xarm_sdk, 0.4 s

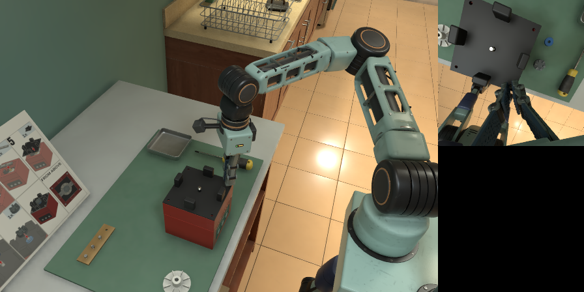R 405 -52 164, 0 0 -100, 58 -81 0, 8. Base. Camera 223 575 855, 24 -70 -67, -93 -36 5
arm.set_servo_cartesian([405.2, -52.0, 163.6, 179.8, -0.1, 35.7])
arm.set_gripper_position(46)
base.move(0.0, 0.0, 0.0)

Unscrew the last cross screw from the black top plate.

arm.set_servo_cartesian([405.3, -51.8, 164.3, 180.0, -0.1, -8.1])
arm.set_gripper_position(139)
